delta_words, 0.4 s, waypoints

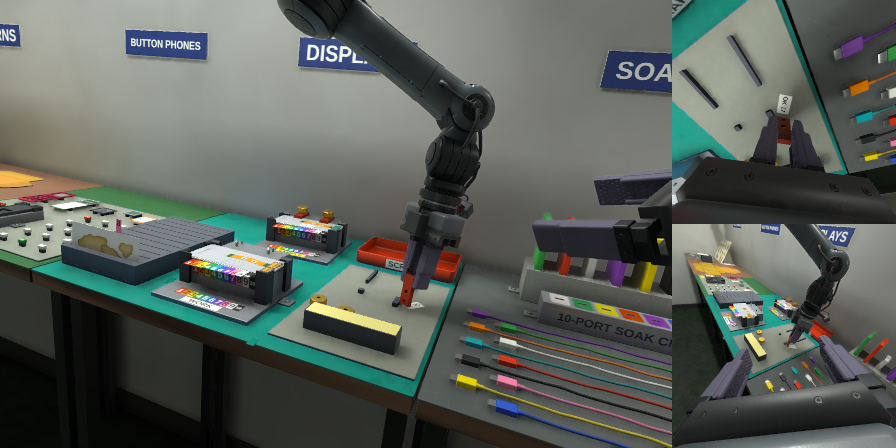R 241 66 391, -45 26 85, 76 -38 52, 94. L 163 258 678, -15 99 -7, 50 1 -86, 21. Base. Camera 316, 3 25 97, 99 -10 0

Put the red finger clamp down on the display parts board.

R up 1 near 1 L right 4 down 8 away 2 tipright 1 close 21 B500500500
